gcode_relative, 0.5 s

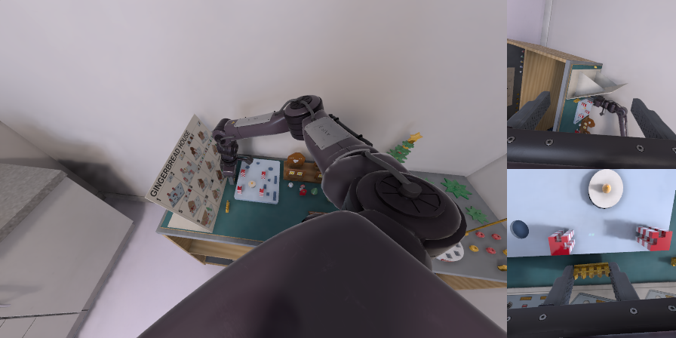R 547 -257 39, 0 0 -100, -73 68 0, 47. L 263 440 364, 66 -56 -50, 45 -23 86, 110. Base. Head -38 52. Camera 114 -45 715, 48 -38 -79, -61 -79 0

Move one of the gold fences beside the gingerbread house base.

T1 G91 G1 X-54.1 Y12.5 Z64.1 A0.0 B-0.5 C0.0 S36.8
T2 G91 G1 X-0.4 Y0.0 Z0.1
